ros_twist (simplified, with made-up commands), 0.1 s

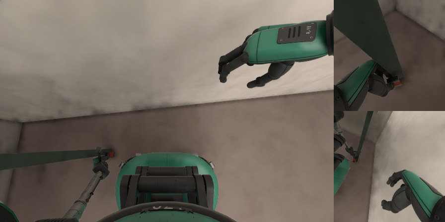R 420 -168 720, 0 1 -100, 34 94 1, 48, tips 15 15 124, 23 78 125, 7 78 125, -10 40 66, -22 39 59. L 203 397 110, 26 -15 -95, 13 -97 19, 0, tips 14 -35 123, 16 -57 125, 7 -44 65, -9 -41 57, -21 -40 52. Base. Head 0 46. Camera 270 0 981, 27 0 -96, 0 -100 0

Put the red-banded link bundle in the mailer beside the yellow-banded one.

right_twist: {linear: {x: 0.000, y: 0.000, z: 0.000}, angular: {x: 0.00, y: 0.00, z: 0.00}}
right_gripper: {position: 0.049}
right_thumb: {thumb_x: 0.000, thumb_y: 0.000, thumb_z: 0.000}
right_index: {index_x: 0.000, index_y: 0.000, index_z: 0.000}
right_middle: {middle_x: 0.000, middle_y: 0.000, middle_z: 0.000}
right_ring: {ring_x: 0.000, ring_y: 0.000, ring_z: 0.000}
right_little: {little_x: 0.000, little_y: 0.000, little_z: 0.000}
left_twist: {linear: {x: -0.006, y: -0.031, z: 0.032}, angular: {x: 0.00, y: 0.00, z: 0.00}}
left_gripper: {position: 0.000}
left_thumb: {thumb_x: 0.000, thumb_y: 0.000, thumb_z: 0.000}
left_index: {index_x: 0.000, index_y: 0.000, index_z: 0.000}
left_middle: {middle_x: 0.000, middle_y: -0.011, middle_z: -0.007}
left_ring: {ring_x: -0.009, ring_y: -0.008, ring_z: -0.007}
left_little: {little_x: 0.000, little_y: 0.000, little_z: 0.000}
cmd_vel: {linear: {x: 0.000, y: 0.000}, angular: {z: 0.00}}
head: {pan: 0.00, tilt: 0.00}
